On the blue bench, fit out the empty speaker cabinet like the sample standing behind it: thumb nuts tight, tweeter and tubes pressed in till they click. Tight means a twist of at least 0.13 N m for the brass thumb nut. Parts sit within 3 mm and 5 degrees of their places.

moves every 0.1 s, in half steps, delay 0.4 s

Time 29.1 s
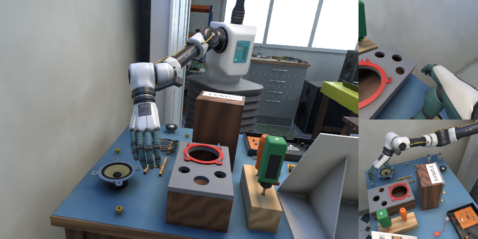C522 R488580391520598495502494400096t514476616i521617616m504619616r487622612l471618591e486549497

R451518530500542502500
R453522550500544502500
R457526559500542500500
R468534555500534500500
R477536541500524500500
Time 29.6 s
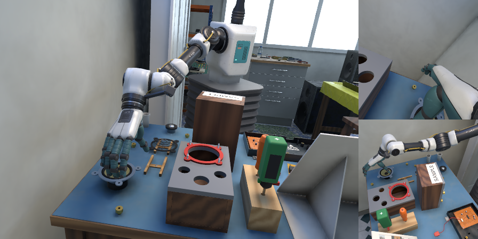C522 R475584385516598490468495405096t515473615i521620615m504621616r487622612l471618591e493550492

R490526522500514500500
hold
hold
hold
hold
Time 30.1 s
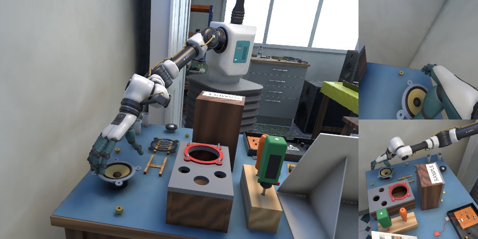C522 R466592396511598486441495419096t515473615i521620615m504621616r487622612l471618591e482554504

Rt484501500
R501496504t480507502
Rt482507501
hold
hold
hold
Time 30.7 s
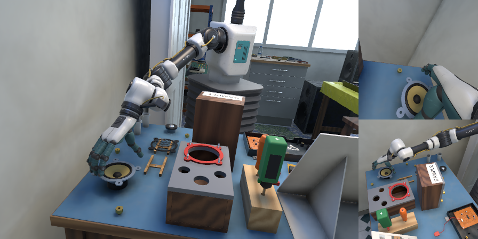C522 R465594397511598485439495421096t513473615i521620615m504621616r487622612l471618591e482554505

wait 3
R501508504
R501522504
R503534504
R503530504500500500500
R503518504
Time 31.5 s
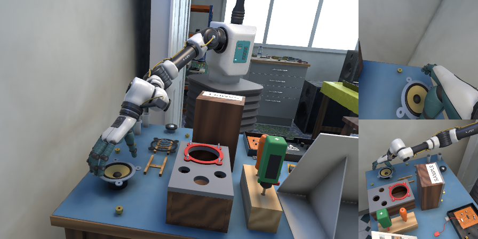C522 R465594397511598485439495421096t495480616i521620615m504621616r487622612l471618591e481554505

hold
hold
R501496504
hold
Rt501507503m500490507r500490507
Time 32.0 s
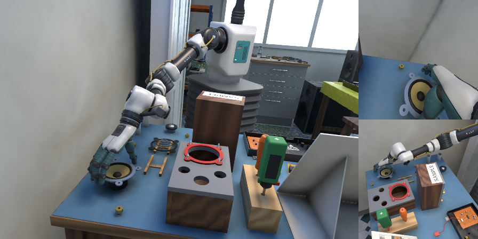C522 R465601397511598486439495421096t495480616i521620615m504621616r487622612l471618591e484557505

Rt503518507r500488507
Rt503517506m500489506r500487507
Rm500489504r500489504
Rt500509501r500493503
Rt495504499m500489503r500491503
Rt492503498m500489503r501488504
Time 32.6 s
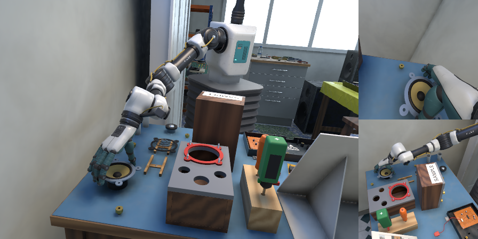C522 R465601397511598486439495421096t496489620i521620615m504613622r487613618l471618591e484557505

Rt494504499m500492502r501486504
Rt499506501m499496501r501486504
Rt503508503m499500500r500488502
Rt504508504m499501500r500490501
hold
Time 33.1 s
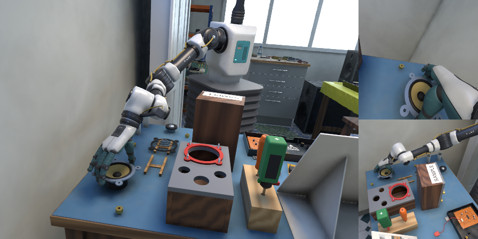C522 R465601397511598485439495421096t493490619i521620615m504604626r488605622l471618591e484557505

Rr500503498
Rt499500500m501504499r500510498
Rt499500500r500510498
Rm501506498r500505500
Rm500503499r500502500
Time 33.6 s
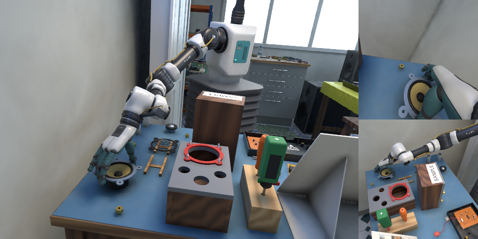C522 R465601397511598486439495421096t496487619i521620615m503604626r487601623l471618591e484557505

Rm500501500r500499501
Rm500498501r500498501
hold
hold
hold
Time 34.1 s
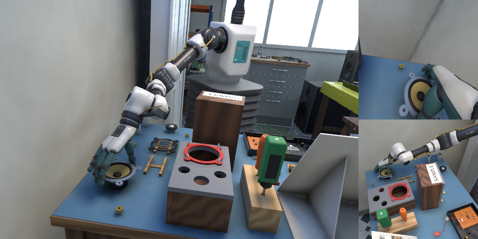C522 R465601397511598486439495421096t496487619i521620615m504609625r487611621l471618591e484557505

hold
R500496502503500495500
R500496502506500491500
R500496502
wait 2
R501494504500500500500
hold
Rt503507503m500495500r500495500
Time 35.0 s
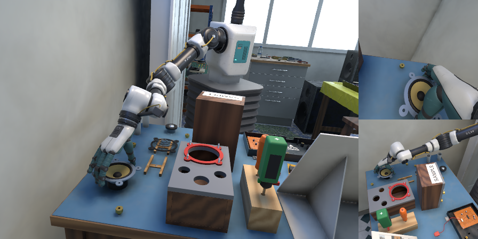C522 R465601397515598489439500421096t496487619i521620615m504608625r487610622l471618591e485556503

Rt505514504
Rt506515503r500495500
Rt505513501m500496500r500495500
Rt505510501m500493501r500493500
Rt505508501m500489501r500491501
Rm500487501r501488501
Rm500487501r501488502
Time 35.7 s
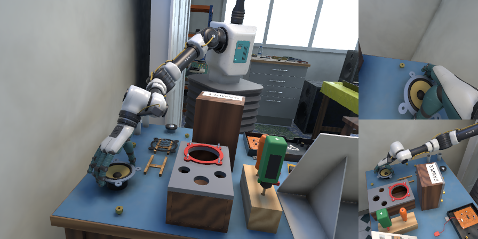C522 R465601397515598489439501421096t501493622i521620615m504606625r487607621l471618591e485556503

Rm501488501r502489502
hold
R501492504
hold
hold
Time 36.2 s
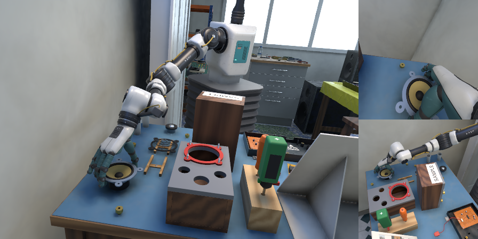C522 R465601397515598489439500421096t508491621i521620615m503600625r487600621l471618591e485556503

hold
hold
R501490506
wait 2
R501490504
hold
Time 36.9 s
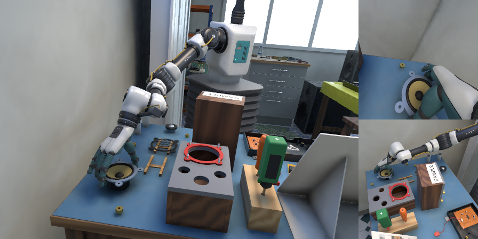C522 R465601397515598489439500421096t508490621i521620615m504599626r488599622l471618591e485556503

hold
R501480504
R501466504
R501446504
R501434506
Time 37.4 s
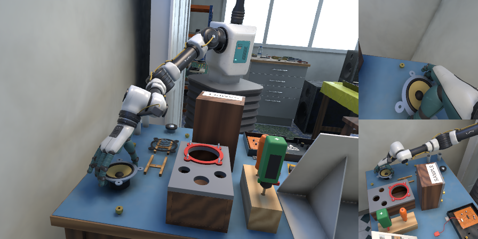C522 R465601397515598489439500421096t509490621i521620615m504599626r488600622l471618591e484556504

R501446504
R501468504
hold
R501494504
hold
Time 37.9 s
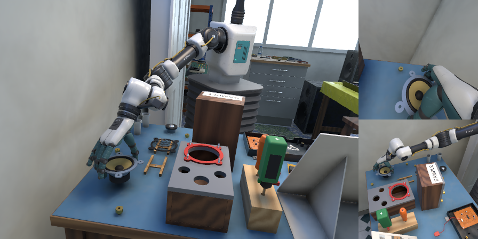C522 R465593397515598489439500421096t509490621i521620615m504599626r488600622l471618591e482553504

hold
hold
R501494506
hold
hold
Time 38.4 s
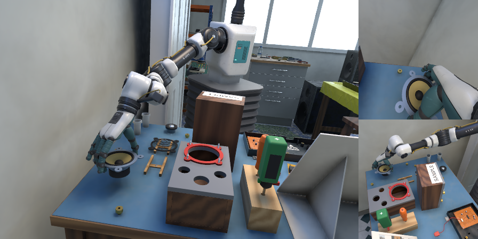C522 R465591397515598489439500421096t509491621i521620615m504599626r488600622l471618591e481552504

hold
R511486506500490500500
R524478508500478500500
R536468507500466502500
R542464508500460502500
R545460510500458502500
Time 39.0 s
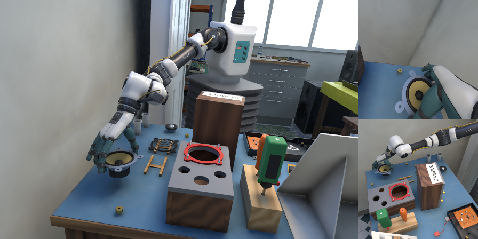C522 R465591397515598489439500420096t509491621i521620615m504599626r488600622l471618591e481552504

R545460512500458500500
R545462512500458500500
R545462510500456500500
R547462509500456500500
R547460509500456500500
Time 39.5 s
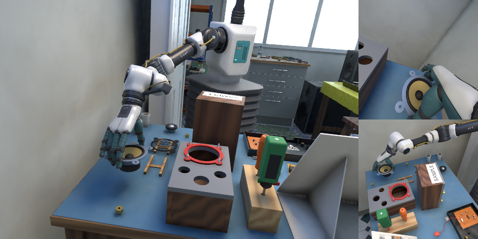C522 R474585398517598494465500406096t509491621i521620615m504599626r488600622l471618591e476547506

R547462511500458502500
R547462509500458502500
R549462509500456500500
R547464509500456500500
R547462509498458500500
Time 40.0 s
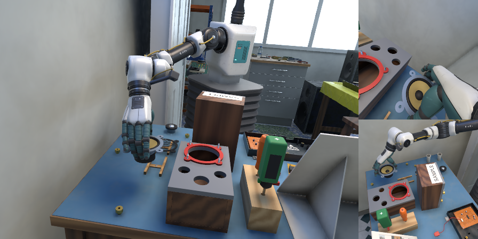C522 R485577400518598500500500400096t509491621i521620615m504599626r488600622l471618591e474542505

R547462511498458502500
R547462511498458502500
R547462511500456500500
R547462509500456500500
R547462509500458500500
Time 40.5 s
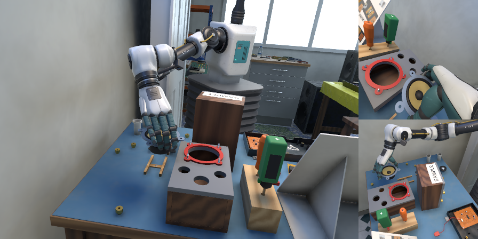C522 R496570402516599506535500406096t509491621i521620615m504599626r488600622l471618591e479542500

R547464509498458502500
R547466511498458502500
R547470511498456500500
R545474512500458500500
R545478510500458500500
